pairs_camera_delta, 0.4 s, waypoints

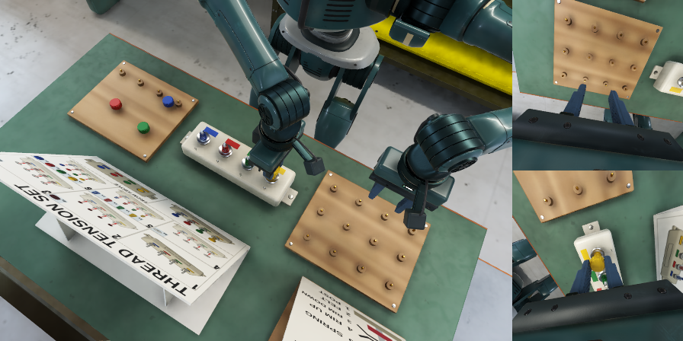R 35 -6 680, -3 43 90, -58 73 -37, 25. L 245 54 622, -3 43 90, -85 -48 20, 42. Base. Camera 706, 3 -44 -90

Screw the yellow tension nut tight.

R: position x=+0 y=+0 z=-1 rotation rx=+0.1 ry=-0.6 rz=-1.2 grip=+15 | L: position x=+0 y=+0 z=+0 | base forward=+0 left=+0 turn_left=+0.0
